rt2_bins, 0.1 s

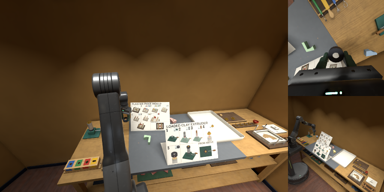R 604 -106 227, 1 0 -100, 65 76 0, 51. Base. Camera -81 -30 796, 84 -30 -45, -34 -94 0

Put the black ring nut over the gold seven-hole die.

0 128 128 128 128 128 128 160 129 130 128
